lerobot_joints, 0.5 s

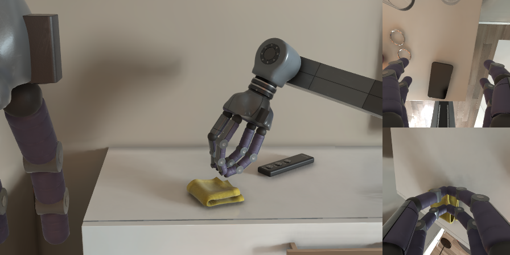R joints -32 49 61 75 -102 87 -68, 389 -768 56, 45 16 -88, -82 -30 -48, 0, tips 22 -4 176, 22 8 177, -22 6 176, -22 -6 176. L joints 102 24 -89 77 -81 98 -36, 617 -13 276, 0 0 -100, 0 -100 0, 151, tips 22 88 176, 22 -88 176, -22 -88 176, -22 88 176. Torso joints 560. Camera 513 212 444, -5 -95 -29, -100 5 1
{"right_j1.pos": -32.1, "right_j2.pos": 48.6, "right_j3.pos": 60.7, "right_j4.pos": 74.8, "right_j5.pos": -101.7, "right_j6.pos": 87.2, "right_j7.pos": -68.3, "right_grip.pos": 0, "right_thumb_x.pos": 21.9, "right_thumb_y.pos": -4.2, "right_thumb_z.pos": 176.3, "right_index_x.pos": 22.1, "right_index_y.pos": 8.0, "right_index_z.pos": 176.9, "right_middle_x.pos": -22.1, "right_middle_y.pos": 6.3, "right_middle_z.pos": 176.4, "right_ring_x.pos": -22.1, "right_ring_y.pos": -5.8, "right_ring_z.pos": 176.3, "left_j1.pos": 101.9, "left_j2.pos": 23.6, "left_j3.pos": -89.0, "left_j4.pos": 76.5, "left_j5.pos": -80.7, "left_j6.pos": 98.1, "left_j7.pos": -36.3, "left_grip.pos": 100, "left_thumb_x.pos": 22.1, "left_thumb_y.pos": 87.6, "left_thumb_z.pos": 175.9, "left_index_x.pos": 22.1, "left_index_y.pos": -87.6, "left_index_z.pos": 175.9, "left_middle_x.pos": -22.1, "left_middle_y.pos": -87.6, "left_middle_z.pos": 175.9, "left_ring_x.pos": -22.1, "left_ring_y.pos": 87.7, "left_ring_z.pos": 175.9, "t1.pos": 559.8}

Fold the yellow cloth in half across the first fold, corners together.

{"right_j1.pos": -31.1, "right_j2.pos": 45.4, "right_j3.pos": 61.7, "right_j4.pos": 74.0, "right_j5.pos": -99.4, "right_j6.pos": 86.1, "right_j7.pos": -71.9, "right_grip.pos": 0, "right_thumb_x.pos": 21.9, "right_thumb_y.pos": -4.3, "right_thumb_z.pos": 174.0, "right_index_x.pos": 22.1, "right_index_y.pos": 2.7, "right_index_z.pos": 173.9, "right_middle_x.pos": -22.1, "right_middle_y.pos": 2.8, "right_middle_z.pos": 173.5, "right_ring_x.pos": -22.1, "right_ring_y.pos": -2.5, "right_ring_z.pos": 173.4, "left_j1.pos": 101.9, "left_j2.pos": 23.6, "left_j3.pos": -89.0, "left_j4.pos": 76.5, "left_j5.pos": -80.7, "left_j6.pos": 98.1, "left_j7.pos": -36.3, "left_grip.pos": 100, "left_thumb_x.pos": 22.1, "left_thumb_y.pos": 87.6, "left_thumb_z.pos": 175.9, "left_index_x.pos": 22.1, "left_index_y.pos": -87.6, "left_index_z.pos": 175.9, "left_middle_x.pos": -22.1, "left_middle_y.pos": -87.6, "left_middle_z.pos": 175.9, "left_ring_x.pos": -22.1, "left_ring_y.pos": 87.7, "left_ring_z.pos": 175.9, "t1.pos": 559.8}
